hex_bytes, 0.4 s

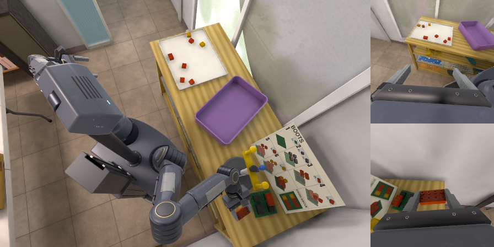R 276 919 -75, 39 62 -68, -86 0 -50, 62. L -476 839 626, 67 62 41, 52 0 -85, 110. Base. Camera 1156, 2 94 35, 100 -2 0

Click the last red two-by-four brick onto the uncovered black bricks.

73E691C56BE78B652C868800800800800800800000800800800
